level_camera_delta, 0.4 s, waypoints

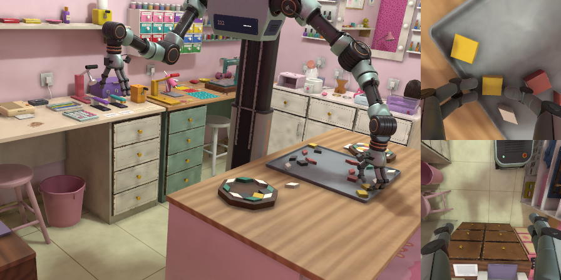R -367 387 1642, 0 100 0, 80 0 -60, 126, tips 0 -75 146, 12 74 147, -12 74 147. L 639 609 1360, 0 100 0, -30 0 95, 40, tips 0 30 129, 12 -28 131, -12 -28 130. Base. Camera 629, 3 33 94, 100 -8 0

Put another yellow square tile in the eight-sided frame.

R499500500i500500500m500500500 L499505500500500500501t500500500i500500500m500500500 B500500500
